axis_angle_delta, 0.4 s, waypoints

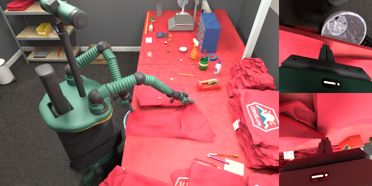R 773 -450 36, 73 -29 -61, 37 93 0, 3. L 330 -192 32, 20 -19 -96, 67 74 -1, 2. Base. Camera -265 -1184 1275, 42 61 -68, 79 -61 -5

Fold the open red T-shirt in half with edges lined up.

right position: 0.6 0.8 0.0; rotation: -0.32 -0.56 -0.77 0.8; gripper: 3.0
left position: 1.0 1.0 -0.2; rotation: -0.20 -0.06 -0.98 0.8; gripper: 4.2
base: 0.0 0.0 0.0
